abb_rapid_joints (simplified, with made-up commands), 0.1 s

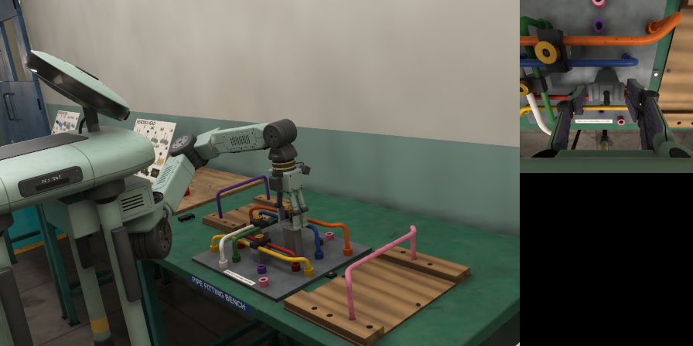R joints -40 111 70 115 62 98 -80, 587 -156 125, 0 0 -100, -1 -100 0, 65. Torso joints 603. Base. Camera -290 -1213 652, 58 77 -27, 77 -62 -13
MoveAbsJ [-40.1,110.7,69.7,115.5,62.4,98.1,-80.5], v10, fine, tool0;
g_MoveTo 65.3;
Set_torso [602.8];
Set_base [0.0,0.0,0.0];

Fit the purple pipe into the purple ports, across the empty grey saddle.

MoveAbsJ [-40.1,111.4,68.8,114.5,61.4,99.0,-80.2], v40, fine, tool0;
